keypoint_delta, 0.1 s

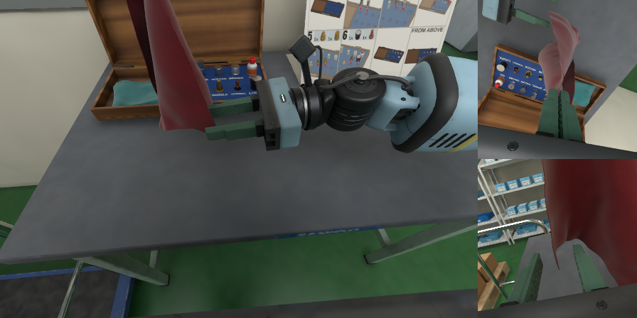R -38 217 237, -99 14 -7, -7 -1 100, 40. L -101 15 293, -5 98 20, -97 0 -24, 2. Base. Head -4 53. Camera 355, 0 80 60, 100 0 0

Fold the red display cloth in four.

R490501497501500501501500501 L500500500495500499504500501 B500500500
